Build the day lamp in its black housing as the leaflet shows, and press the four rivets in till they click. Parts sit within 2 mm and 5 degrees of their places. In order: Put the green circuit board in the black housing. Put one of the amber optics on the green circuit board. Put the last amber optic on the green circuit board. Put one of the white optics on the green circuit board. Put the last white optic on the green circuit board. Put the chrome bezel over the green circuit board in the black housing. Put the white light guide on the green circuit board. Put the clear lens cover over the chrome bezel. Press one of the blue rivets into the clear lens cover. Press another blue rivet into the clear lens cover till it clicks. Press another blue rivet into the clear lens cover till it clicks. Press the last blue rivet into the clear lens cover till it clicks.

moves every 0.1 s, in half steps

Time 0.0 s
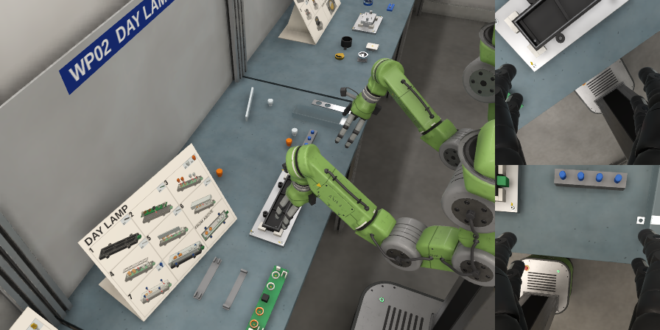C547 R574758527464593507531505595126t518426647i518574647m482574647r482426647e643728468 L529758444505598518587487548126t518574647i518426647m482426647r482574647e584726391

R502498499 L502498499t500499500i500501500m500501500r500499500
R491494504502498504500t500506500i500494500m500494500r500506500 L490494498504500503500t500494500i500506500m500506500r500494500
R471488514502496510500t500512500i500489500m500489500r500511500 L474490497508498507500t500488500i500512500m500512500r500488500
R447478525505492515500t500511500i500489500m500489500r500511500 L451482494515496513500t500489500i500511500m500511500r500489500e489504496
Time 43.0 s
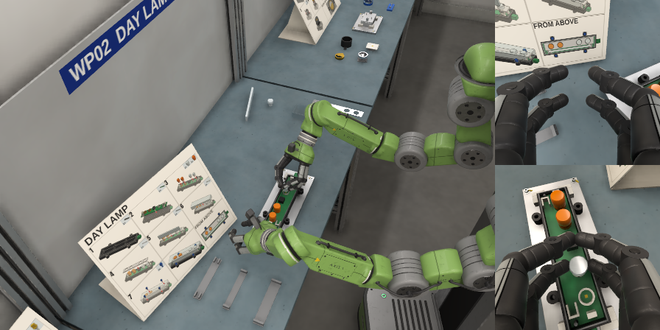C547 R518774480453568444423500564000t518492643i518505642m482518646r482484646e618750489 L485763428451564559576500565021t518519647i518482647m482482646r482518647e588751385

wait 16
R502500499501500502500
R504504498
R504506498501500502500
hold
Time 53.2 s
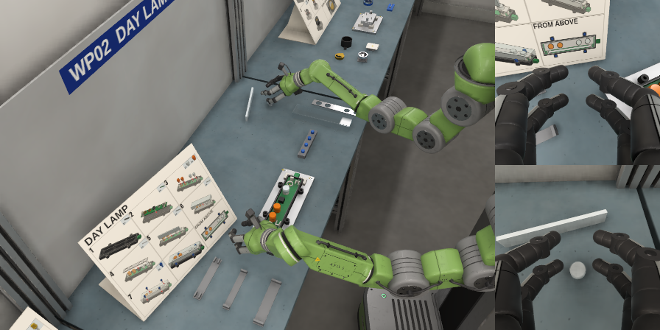C547 R511776603428560533541500591034t518475647i518525647m482525647r482475646e606741523 L485763428451564559576500565021t518519647i518482647m482482646r482518647e588750385

R502512499
R502524499
R502528499
R501522497t500503500i500497500m500497500r500502500
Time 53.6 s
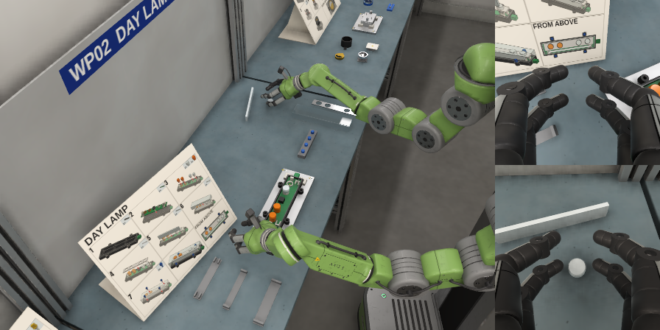C547 R511780604428560533541500591034t518475647i518525647m482525647r482475646e606742523 L485763428451564559576500565021t518519647i518482647m482482646r482518647e588750385

R501514497t500509500i500491500m500491500r500508500
R501506497t500512500i500488500m500488500r500512500
Rt500502499i500498499m500495499r500505500
Rt500504498i500493497m500493497r500506498
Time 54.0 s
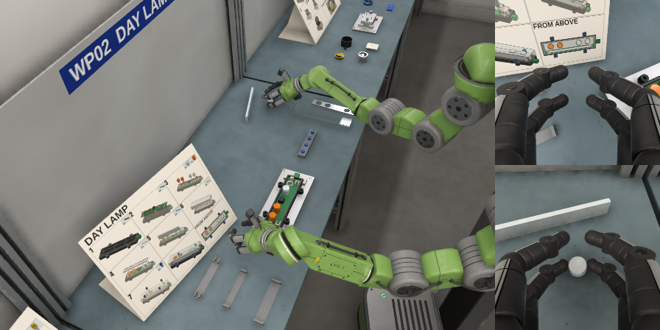C547 R510782604427560533541500591017t518484646i518516646m482518647r482482647e605743523 L485763428451564559576500565021t518519647i518482647m482482646r482518647e588750385

Rt500507497i500489495m500488495r500511495
Rt500511496i500484494m500483493r500516493
Ri500489496
Rm500484494
hold
R503494496
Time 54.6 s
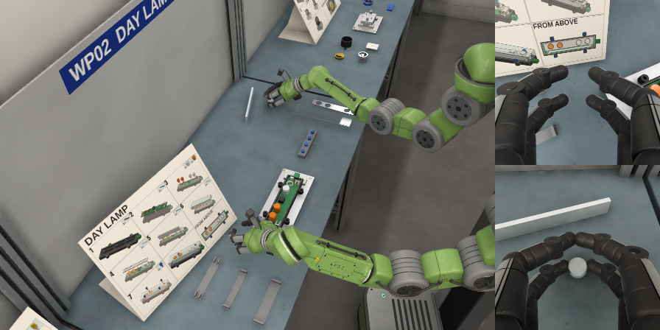C547 R510783604428560533541500591000t518492643i518505642m482517646r482483646e605743523 L485763428451564559576500565021t518519647i518482647m482482646r482518647e588750385

R503480496
R503460496
R503432488501498502500
R503416474500492500500
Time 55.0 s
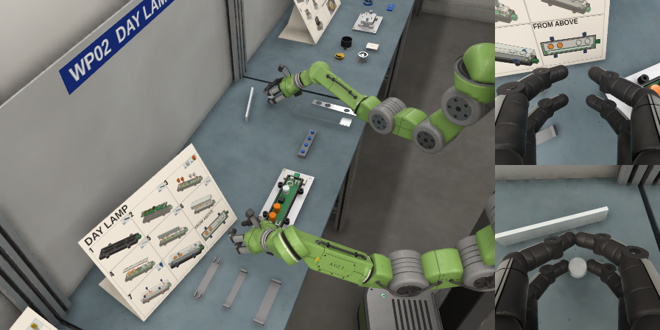C547 R511778603427560533541500591000t518492643i518505642m482516646r482483646e606742522 L485763428451564559576500565021t518519647i518482647m482482646r482518647e588750385

R507426444500482500500
R509446416500472500500
R512472397498466501500
R511486391498462501500e522522467 Le498496501
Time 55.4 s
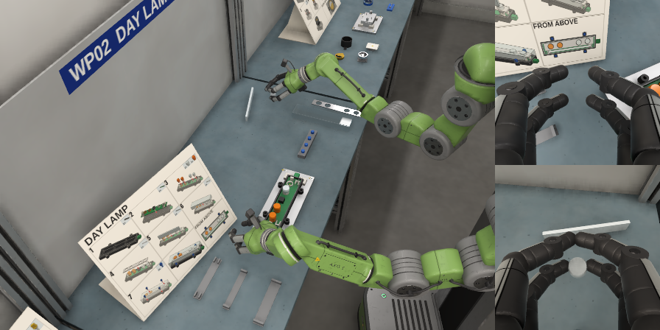C547 R512764587423560521526499597000t518492643i518505642m482516646r482483646e610742517 L485763428451564559576500565021t518519647i518482647m482482646r482518647e588750385

R510496389500460500500e521524468
R510498389500460500500
R512498388497462499500
R512500388497462499500
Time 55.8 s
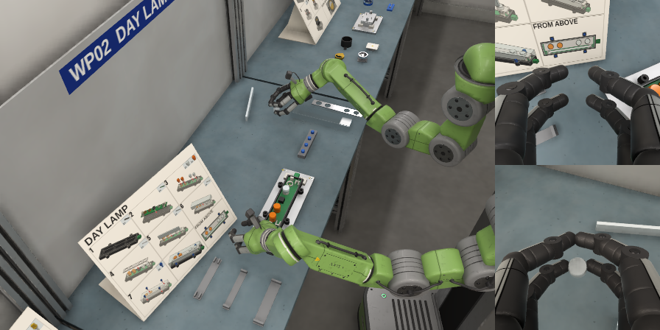C547 R515764564420560500500499600000t518492643i518505642m482516646r482483646e615746509 L485763428451564559576500565021t518519647i518482647m482482646r482518647e588750385

R512498388500460500500
R512498388498460501500
R510498389498462501500
R511500391498462501500
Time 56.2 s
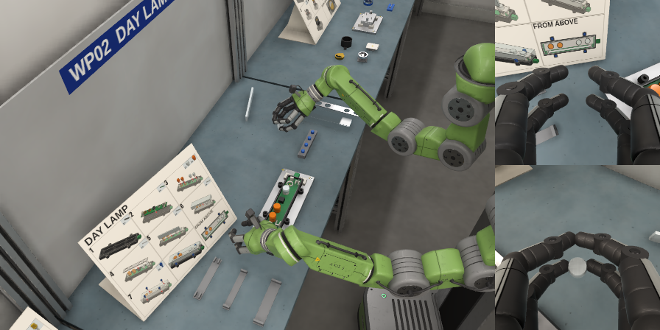C547 R517763541423560479474499596000t518492643i518505642m482516646r482483646e618748502 L485763428451564559576500565021t518519647i518482647m482482646r482518647e588750385

R513500390499460498500
R513498390499460498500
R512498388498460501500
R512500388498462501500
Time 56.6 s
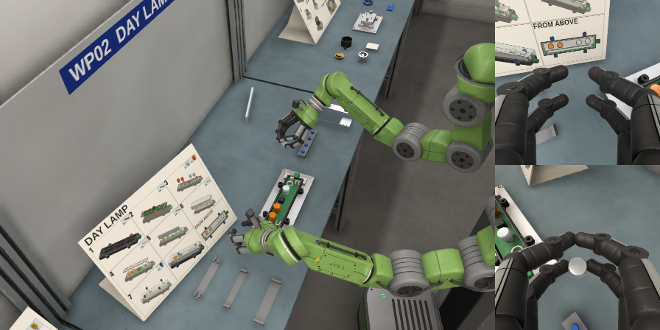C547 R519763519431560460449499586000t518492643i518505642m482516646r482483646e620748497 L485763428451564559576500565021t518519647i518482647m482482646r482518647e588750385

R510500389498462501500
R511506391497462499500
R510520398497464499500
R510536413500470500500
